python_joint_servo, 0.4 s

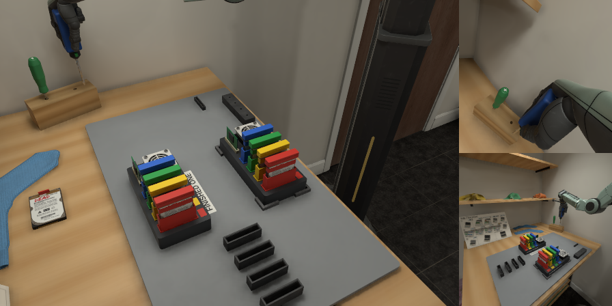R joints -31 35 73 -30 -85 54, 719 280 227, 2 2 -100, 90 -44 1, 34, tips 30 27 148, 30 82 150, 9 78 149, -14 52 68. Torso joints 829. Base. Camera 13 1063 649, 24 -72 -65, -95 -31 0
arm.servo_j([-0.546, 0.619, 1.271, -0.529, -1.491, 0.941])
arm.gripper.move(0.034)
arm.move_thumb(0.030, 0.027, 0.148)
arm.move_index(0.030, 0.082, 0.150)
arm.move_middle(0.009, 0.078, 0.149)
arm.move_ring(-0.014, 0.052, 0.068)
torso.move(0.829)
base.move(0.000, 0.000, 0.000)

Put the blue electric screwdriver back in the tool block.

arm.servo_j([-0.526, 0.733, 1.029, -0.563, -1.404, 1.072])
arm.gripper.move(0.020)
arm.move_thumb(0.030, 0.074, 0.129)
arm.move_index(0.027, 0.057, 0.141)
arm.move_middle(0.007, 0.056, 0.139)
